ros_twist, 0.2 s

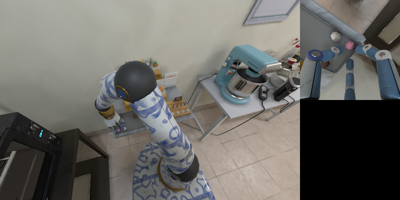R 373 262 52, 0 -1 -100, -8 100 -1, 29, tips 0 -23 147, 19 11 146, -19 11 147. Base. Head -14 51. Camera 14 132 723, 61 -16 -78, -25 -97 0

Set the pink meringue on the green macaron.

twist: {linear: {x: 0.011, y: -0.013, z: -0.052}, angular: {x: 0.00, y: 0.00, z: 0.00}}
gripper: {position: 0.029}
thumb: {thumb_x: 0.000, thumb_y: 0.000, thumb_z: 0.000}
index: {index_x: 0.000, index_y: 0.000, index_z: 0.000}
middle: {middle_x: 0.000, middle_y: 0.000, middle_z: 0.000}
cmd_vel: {linear: {x: 0.000, y: 0.000}, angular: {z: 0.00}}
head: {pan: 0.00, tilt: 0.00}
